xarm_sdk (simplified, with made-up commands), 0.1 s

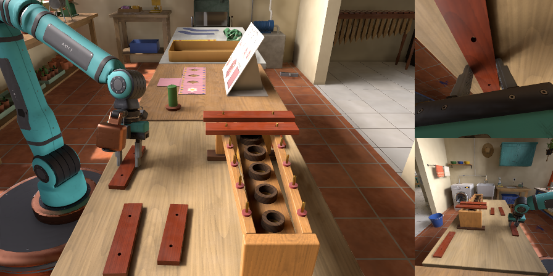R 409 -292 17, -5 -31 -95, 99 -16 0, 43. Camera 582 -1049 506, 7 87 -48, 100 -8 0
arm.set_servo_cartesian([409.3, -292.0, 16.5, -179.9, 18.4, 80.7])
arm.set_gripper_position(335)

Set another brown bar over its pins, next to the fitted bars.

arm.set_servo_cartesian([411.2, -292.9, 42.3, -179.8, 18.4, 82.8])
arm.set_gripper_position(259)
